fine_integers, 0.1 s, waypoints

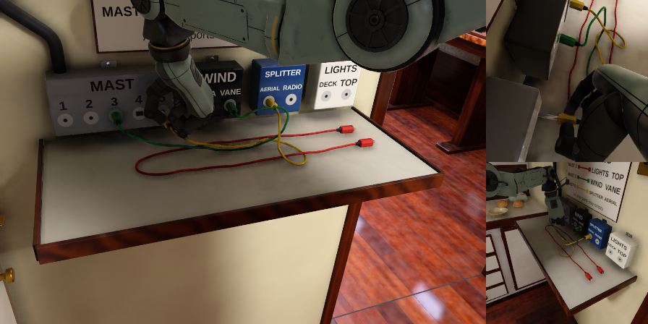R 791 122 50, 42 31 -85, -44 -75 -49, 2, tips 21 40 128, 26 69 131, 8 54 76, -14 52 67. Camera 160 463 415, 65 -55 -52, -62 -79 6
79103,12231,5033,-25542,7725,-4559,189,2137,4024,12811,2571,6873,13112,815,5374,7585,-1352,5208,6704

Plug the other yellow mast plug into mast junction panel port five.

79818,11936,5139,-25538,7713,-4611,0,2358,5486,12098,2736,5385,12259,813,5372,7595,-1350,5213,6697
